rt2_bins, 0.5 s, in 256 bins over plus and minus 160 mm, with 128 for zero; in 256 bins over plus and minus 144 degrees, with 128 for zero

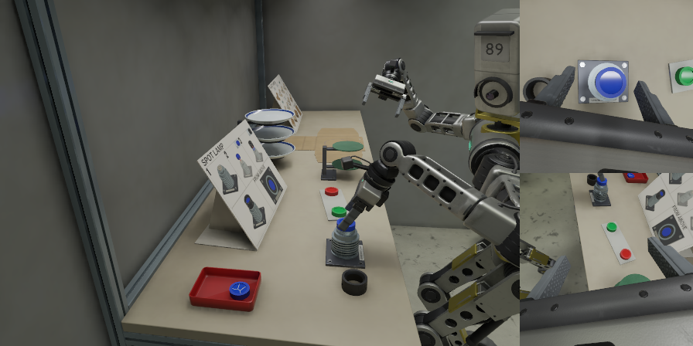R 399 -89 291, 3 84 -54, 92 19 35, 110. L 371 415 125, 50 3 -86, 10 -99 3, 85. Base. Camera 163 1233 602, 45 -80 -39, -88 -47 -5

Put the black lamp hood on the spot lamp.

0 128 128 128 128 128 128 0 107 174 132 124 138 139 59 128 128 128
